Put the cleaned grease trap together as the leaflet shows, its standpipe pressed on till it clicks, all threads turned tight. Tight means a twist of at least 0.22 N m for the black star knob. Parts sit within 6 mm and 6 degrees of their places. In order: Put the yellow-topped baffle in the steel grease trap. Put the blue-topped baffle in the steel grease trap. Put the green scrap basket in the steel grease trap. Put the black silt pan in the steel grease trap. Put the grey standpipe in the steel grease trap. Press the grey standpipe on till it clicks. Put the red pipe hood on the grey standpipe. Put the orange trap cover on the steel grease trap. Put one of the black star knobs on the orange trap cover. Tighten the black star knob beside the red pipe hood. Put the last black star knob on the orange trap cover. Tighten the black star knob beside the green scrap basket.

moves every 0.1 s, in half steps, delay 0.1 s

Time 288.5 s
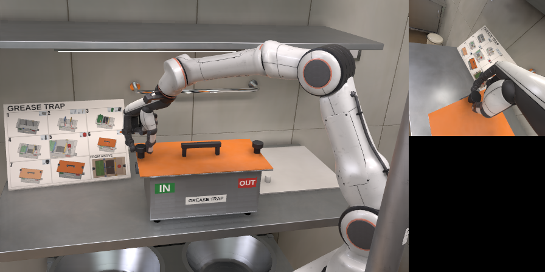C523 R457637547500600499420501561013t510542677i532590678m509563598r486559588l469557578e567551470

Rt513511497i493491497
Rt507500500i495501500l500500501
Rt504498499i498503500
Rt502496499i499505500
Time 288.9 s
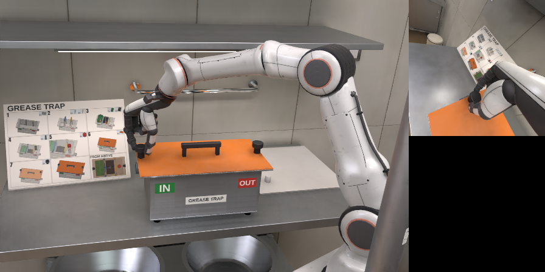C523 R457637547500600499420501561018t520538677i522593678m509563598r486559588l469557579e567551470

Rt498497499i502503499l501500500
Rt490500500i510500500
Rt482505500i517495500
Rt480510500i519491500
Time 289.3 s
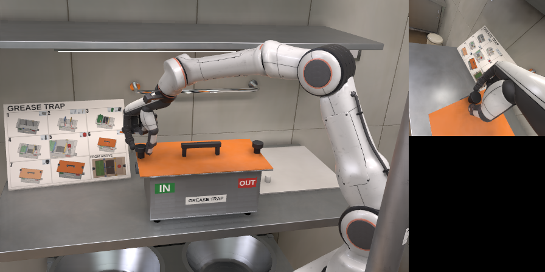C523 R457636547500600499420501561021t511537677i532595678m509563598r486559588l469557579e567551470

Rt486511500i512490500
Rt497511500i503490499
Rt506512500i495489498
Rt509511499i493489497
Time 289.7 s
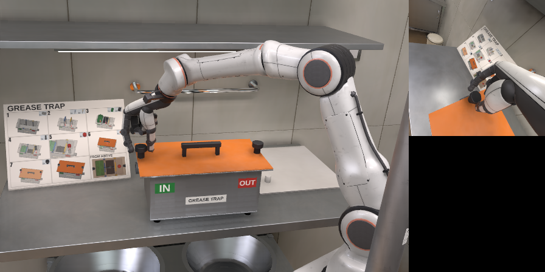C523 R457636547500600499420501561004t499548677i543584678m509563598r486559588l469557579e567551470

Rt510507500i495493498
Rt511506499i495494498
R503498499t512505499i494495498
Rt513506498i492495497
